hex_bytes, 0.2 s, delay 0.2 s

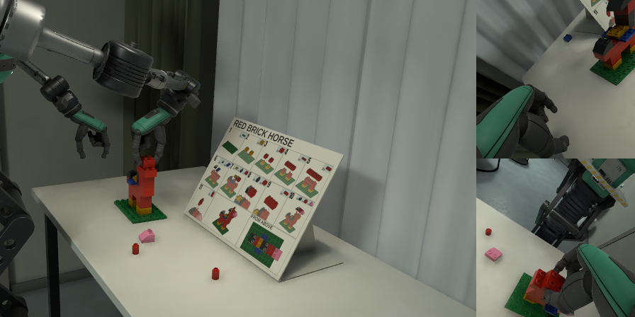R -213 377 1273, 0 100 0, -88 -1 -48, 16, tips 15 25 124, 16 66 125, 6 45 63, -10 42 56, -22 42 51. L -409 430 1481, 0 100 0, -95 0 -31, 28, tips 15 -17 124, 15 -77 125, 7 -44 74, -10 -40 66, -21 -39 60. Camera 537, 2 27 96, 100 -6 0

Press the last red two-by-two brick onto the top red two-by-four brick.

7FF7FE7D5800800800FE3800800800800800800800800800800800800800800800800801800800800800B53800800800800800800800800800800800800800800800
